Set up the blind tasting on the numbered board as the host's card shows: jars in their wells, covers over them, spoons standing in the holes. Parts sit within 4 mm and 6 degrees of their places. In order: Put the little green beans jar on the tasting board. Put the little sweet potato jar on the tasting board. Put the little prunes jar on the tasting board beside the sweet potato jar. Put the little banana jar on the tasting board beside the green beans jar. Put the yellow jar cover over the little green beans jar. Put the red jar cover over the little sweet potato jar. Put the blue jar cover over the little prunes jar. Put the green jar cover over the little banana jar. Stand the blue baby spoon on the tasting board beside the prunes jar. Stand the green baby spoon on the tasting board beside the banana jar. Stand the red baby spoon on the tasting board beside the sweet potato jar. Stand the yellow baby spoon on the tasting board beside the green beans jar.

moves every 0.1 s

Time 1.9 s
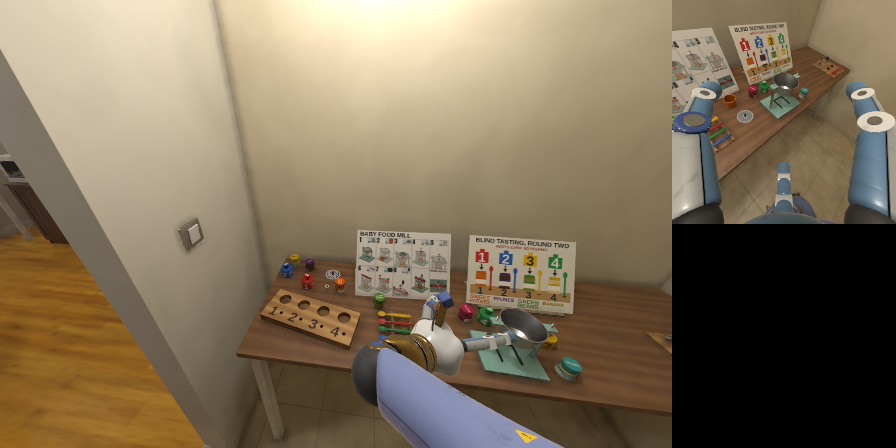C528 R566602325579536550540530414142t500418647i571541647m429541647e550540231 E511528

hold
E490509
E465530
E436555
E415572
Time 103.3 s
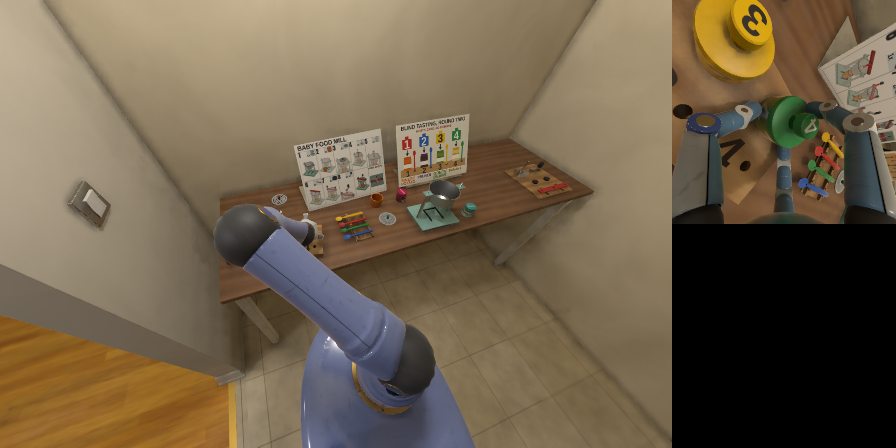C550 R473678394493574566581465547060t500462647i533518647m467519647e469568302 E486550

hold
Rm499501500
Ri501501500
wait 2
R500490496t500495500i504503500m496502500
R501480492
R502474489
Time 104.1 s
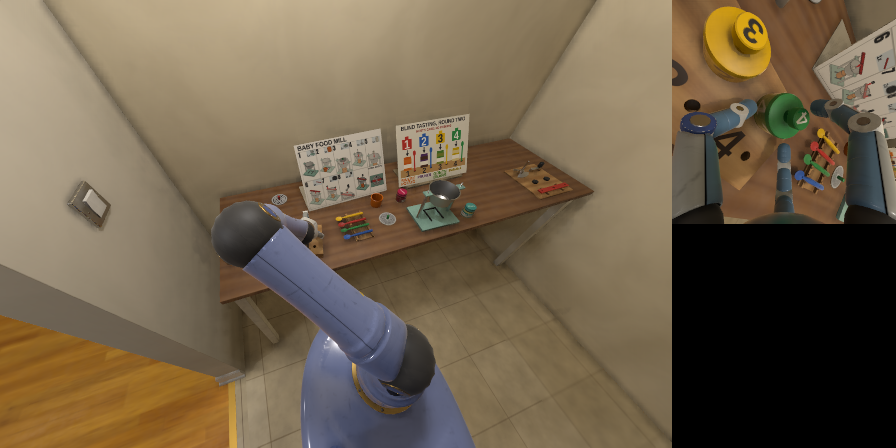C550 R473672391493574567581465547070t500456647i537521647m463521647e471564300 E486550

R503472490499499499500t500504500i497498500m504498500
R509472498499495496500t500510500i491495500m510495500
R518476508498490492500t500512500i490494500m511494500
R528485515497485487500t500513500i489494500m511493499
R536494518497482485500t500513500i489494500m510494499
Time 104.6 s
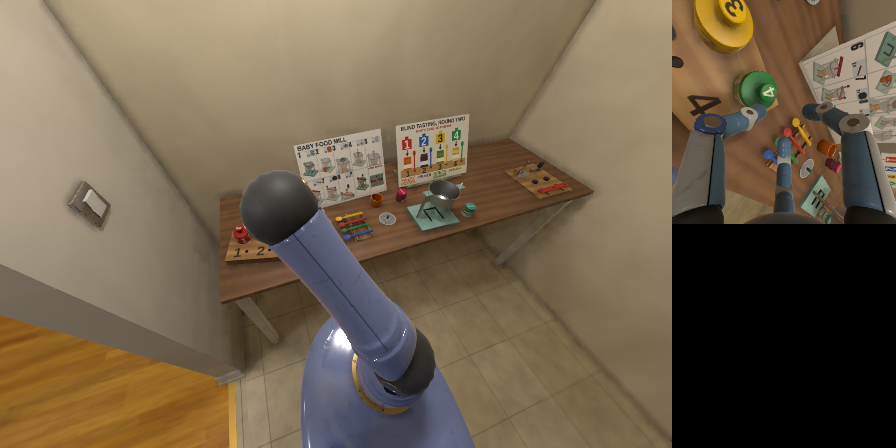C550 R483661394494577563565455562044t500471647i526515647m474515647e485551300 E486550

R541501515497480484500t500503499i497498499m504497499e530493526
R543505511497480483500t500505498i494496498m508496498e527496523
R543509505496480483500t500503500i497498500m503498500e522499520
R544511499496479483500t500504499i496498499m503498499e516501516
R543511493497480483500t500503499i496498499m502498499e508503511
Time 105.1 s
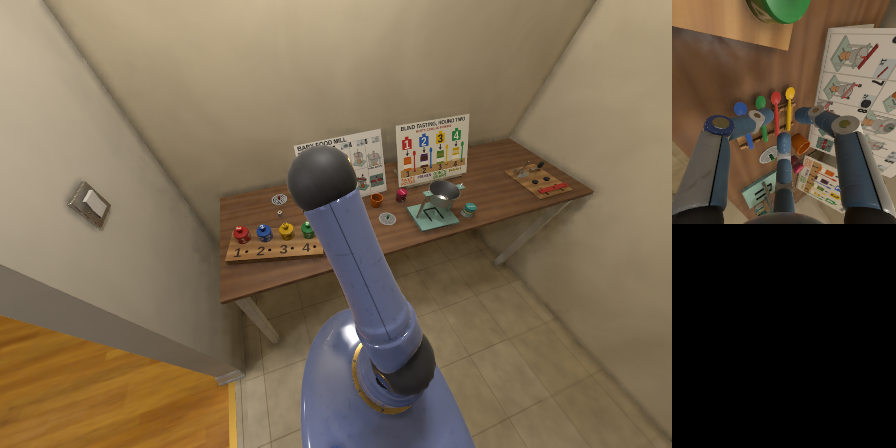C550 R508665397496582557519445581028t500478646i519511646m481511646e498550312 E486550

R541512488497480483500t500499500i500500501m500500501e500506508
R537511484496481484500t500502500i497498499m503498499e494508506
R533511484497483486500t500499501i501501501m499501501e490509505
R524513489498487488500t500501500i498499499m502499499e487514508
R515515497498490491500t500499501i502501501m498502501e486517510
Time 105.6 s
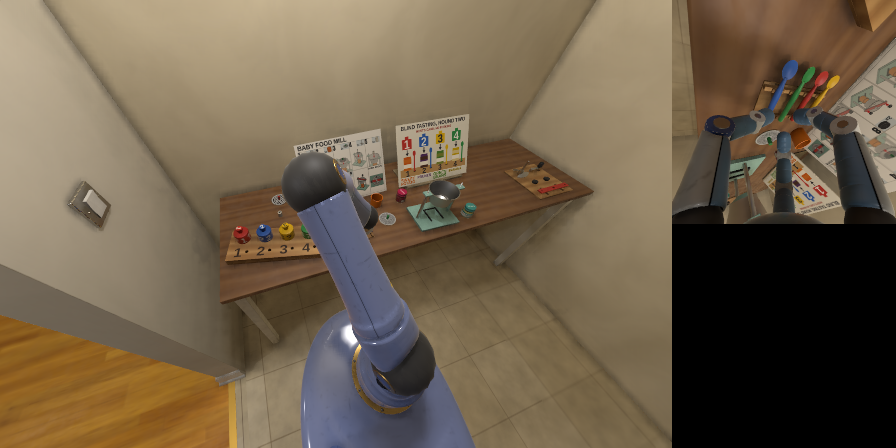C550 R525672390502585552478449583026t500479646i518510646m482510646e494555316 E486550

R508515503499494494500t500499501m498501501e489517512
R503513506500498497500e492515511
R501507505e495509506
R500502502500500500500e499503501
hold
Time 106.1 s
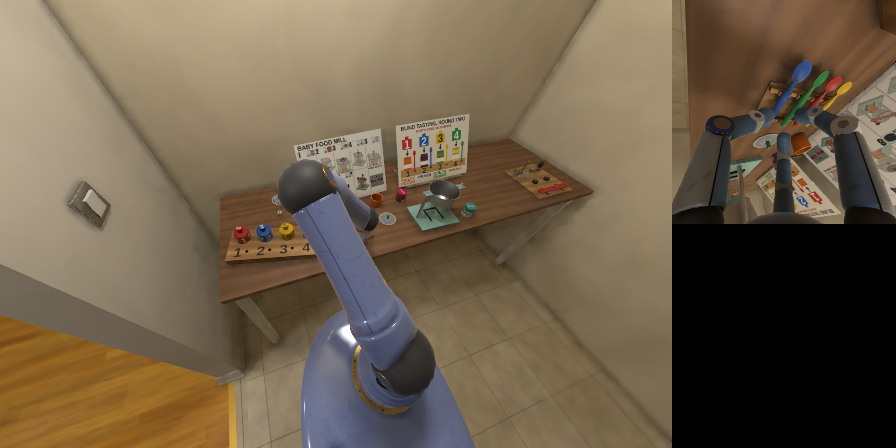C550 R526677392503586552472451583029t500478647i519511646m481511646e491561320 E486550

hold
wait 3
R499500499
hold
hold
hold
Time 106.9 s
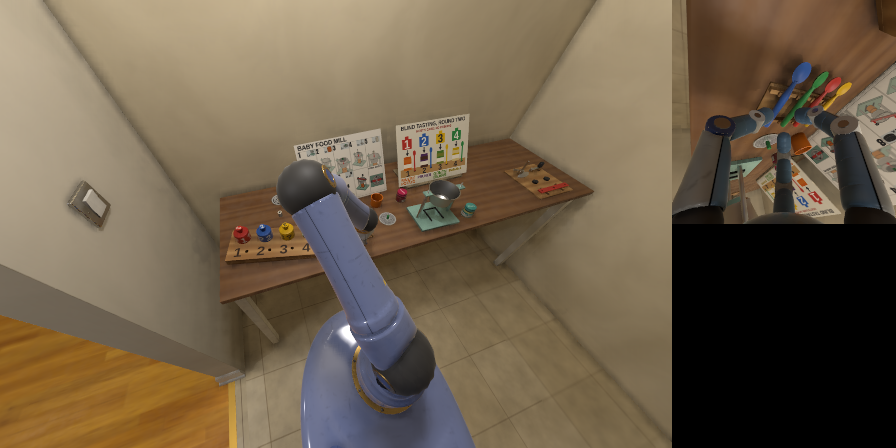C550 R526677392503586552473451583029t500478647i519511646m481511646e491560320 E486550

R501507505
R501516510500499500500
R501521514
R501521514
R501518511e494521513
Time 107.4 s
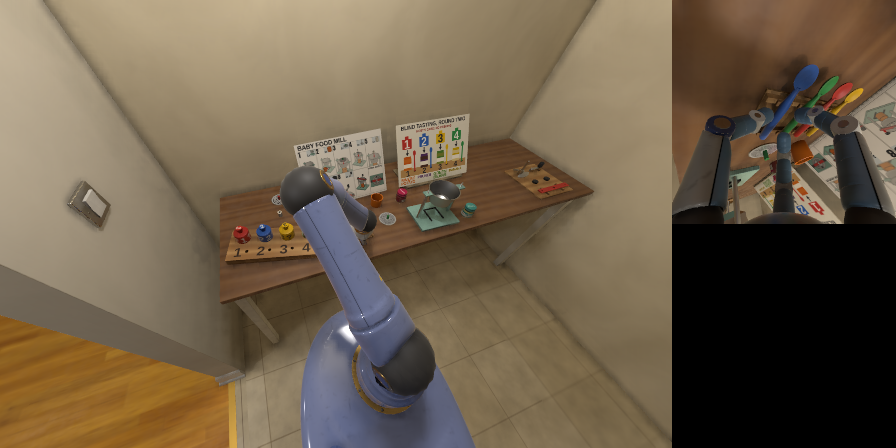C550 R526685397502586551472451583029t500478647i519511646m481511647e489569327 E486550

R501513507
R500506503
hold
Rt500495502
hold
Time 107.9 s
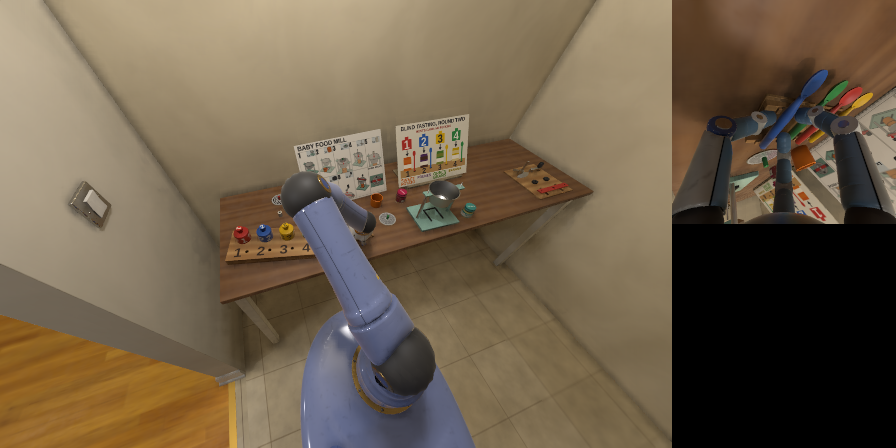C550 R527689399502586552472451583027t500481645i519511646m481511647e488573329 E486550

Rt500494502
R499498499t500493503
R499491495
R499485491t500493502
R499481488t500499500
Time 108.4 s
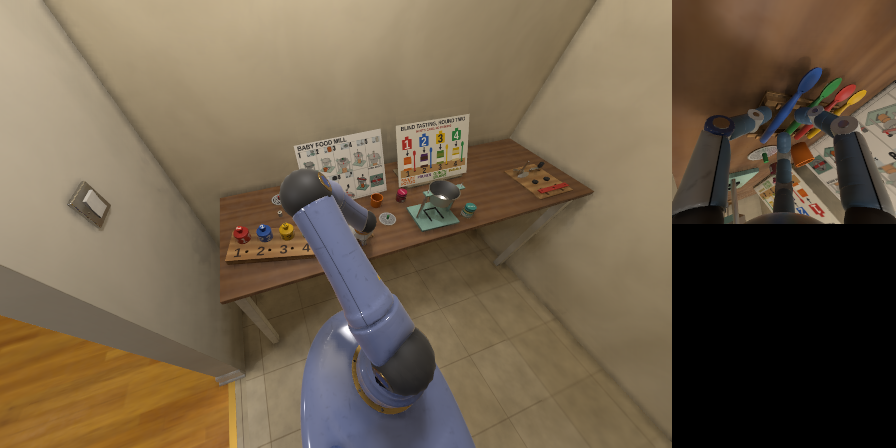C550 R526685397502586552472451582031t500474648i519511646m481511647e489569326 E486550

R500482489t500502499
R500485491t500504499
R500490494
hold
hold
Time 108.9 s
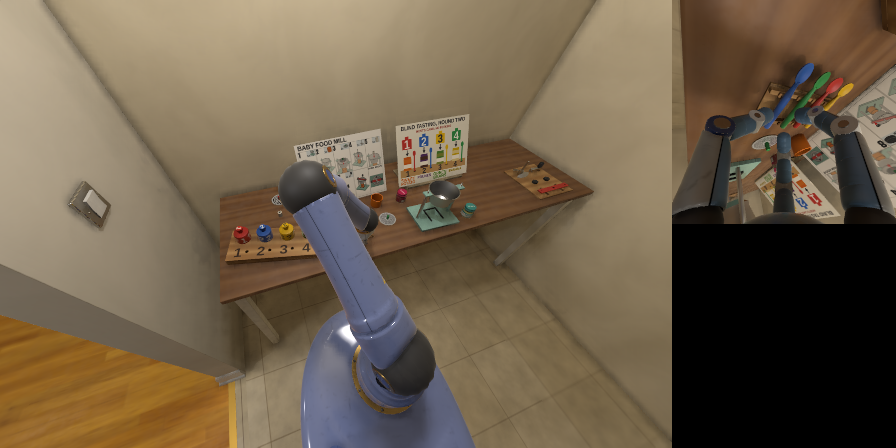C550 R526678393502585552472451582029t500477647i519511646m481511647e491562322 E486550

R500500500
hold
R500503503e496506502
R500510508
R500516511
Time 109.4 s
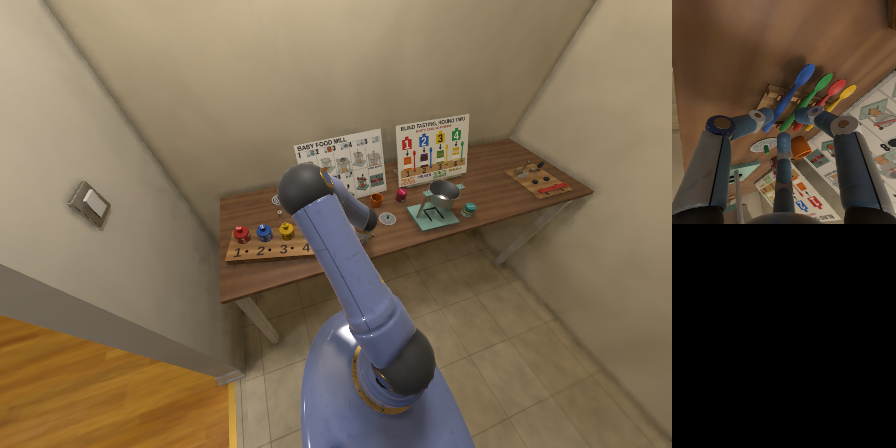C550 R526681395502586552472451582029t500477647i519511646m481511647e490564323 E486550

R500520513
R500518512
R500513509
R501508505
hold
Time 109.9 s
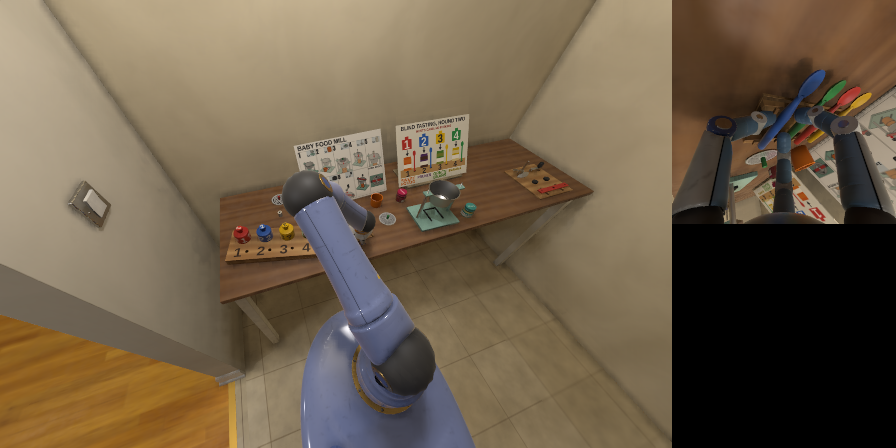C550 R526688400502586552472451583026t500481645i519511646m481511647e489572329 E486550

Rt500496501
Rt500495502
Rt500494502
R500498499t500494503
R499491495t500493503
R499484490
